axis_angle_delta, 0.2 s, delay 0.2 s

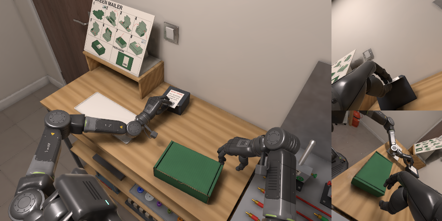R 615 -160 963, 0 -1 -100, -10 99 -1, 39, tips 15 19 125, 23 74 125, 7 74 125, -10 40 66, -21 39 59. L 760 244 899, 89 -9 -45, -46 -9 -88, 1, tips 15 -38 124, 24 -53 126, 6 -55 126, -10 -40 66, -21 -39 60. Base. Camera 142 -248 1686, 53 44 -73, 63 -77 0

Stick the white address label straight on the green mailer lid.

right position: 0.0 0.0 0.0; thumb: 0.0 0.0 -0.1; index: 0.0 0.0 -0.1; middle: 0.0 0.0 0.0; ring: 0.0 0.0 0.0; little: 0.0 0.0 0.0
left position: 0.0 0.0 0.0; rotation: -0.52 0.85 0.05 0.1; gripper: 0.0; thumb: 0.4 -3.1 -1.4; index: -0.3 1.3 -0.7; middle: -0.2 1.9 -1.0; ring: 0.0 0.0 -0.5; little: 0.1 -0.1 -0.5
base: 0.0 0.0 0.0
